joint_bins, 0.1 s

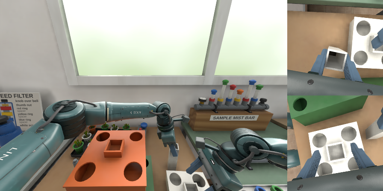R joints 93 74 -96 133 -77 61 -32, 334 -170 114, 3 50 -87, 100 -6 1, 68. L joints 98 -1 -101 71 -67 65 -35, 464 -139 117, -7 -34 -94, -98 19 0, 35. Torso joints 262. Base. Head 0 20. Camera 123 0 501, 94 0 -34, 0 -100 0

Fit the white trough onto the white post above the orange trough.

128 128 128 128 128 128 128 159 132 130 131 131 130 131 130 0 128 128 128 128 128 128
